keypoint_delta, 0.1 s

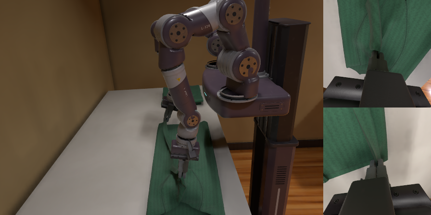R -24 602 1219, -33 94 10, -94 -33 5, 6. L 26 573 710, -15 99 -4, 99 15 -7, 4. Base. Camera 657, -3 40 92, 100 8 0

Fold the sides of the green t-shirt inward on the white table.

R504508499500501501492497502 L511521500493499500502500499 B500500500
